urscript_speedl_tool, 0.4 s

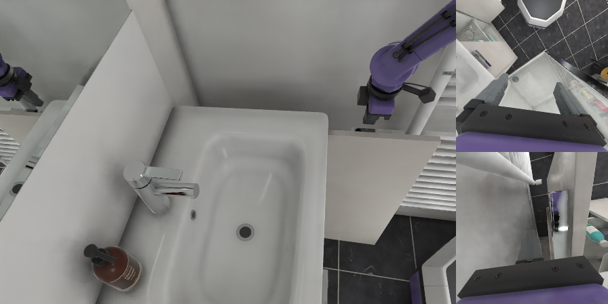R 264 668 542, 0 99 15, -20 15 -97, 0. L 299 332 -86, 0 100 0, 55 0 -83, 94. Camera 1441, -12 81 58, 99 15 0

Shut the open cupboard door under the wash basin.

speedl(in_tool([0.000, 0.000, 0.000, 0.00, 0.00, 0.00]), a=5) # right
rq_move(255) # right
speedl(in_tool([0.000, 0.000, 0.000, 0.00, 0.00, 0.00]), a=5) # left
rq_move(0) # left
